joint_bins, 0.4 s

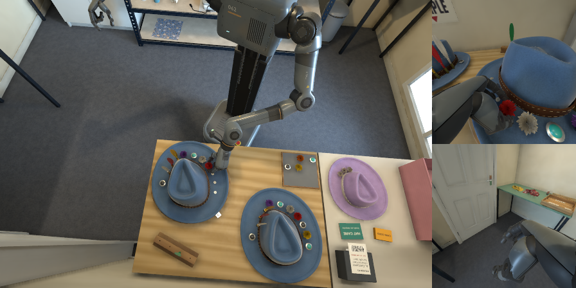R joints -49 55 57 102 93 -65 19, 294 -669 1131, 25 44 -86, 77 -63 -10, 31, tips 17 14 123, 26 79 125, 6 44 75, -13 40 67. L joints 20 31 -50 90 -1 -55 109, 604 103 887, 22 -45 -87, -81 -58 10, 14, tips 17 -26 123, 26 -70 125, 6 -44 68, -13 -41 61. Torso joints 799. Base. Camera 912 257 1963, -36 -16 -92, -48 88 4

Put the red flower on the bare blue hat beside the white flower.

128 128 128 128 128 128 128 84 128 128 128 128 128 128 128 128 128 128 128 128 128 127 127 125 127 130 129 42 127 133 129 128 124 129 128 128 128 128 128 128 128 128 128 128
